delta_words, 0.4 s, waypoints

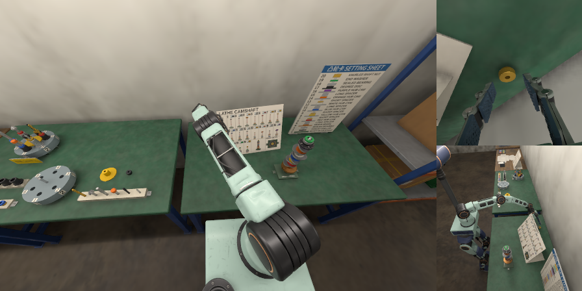R -14 751 800, 33 82 47, -82 0 57, 54. Base. Camera 805, 0 78 63, 100 0 0

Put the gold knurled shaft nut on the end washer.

R right 8 down 23 away 9 tipaway 0
